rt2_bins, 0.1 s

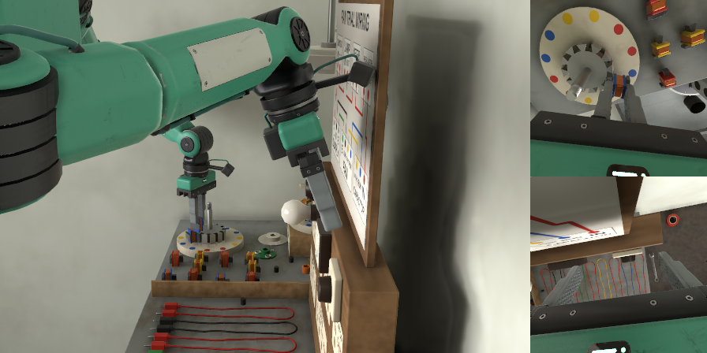R 573 -246 409, 35 0 -94, 0 -100 0, 110. L 309 488 99, -1 0 -100, -49 -87 0, 17. Base. Camera 502 -928 653, -1 96 -30, 100 1 1

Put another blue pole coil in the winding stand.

0 128 128 128 128 128 128 0 128 128 127 128 128 127 238 128 128 128
